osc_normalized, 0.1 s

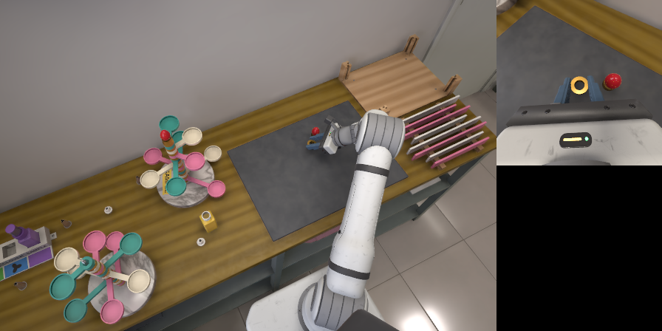R 611 -279 56, 54 46 -71, 65 -76 1, 31. Base. Camera 33 199 1193, 46 -17 -87, -42 -91 -5

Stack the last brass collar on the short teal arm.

[-0.025, 0.119, 0.075, -0.012, -0.003, 0.034, 0.51, 0.000, 0.000, 0.000]
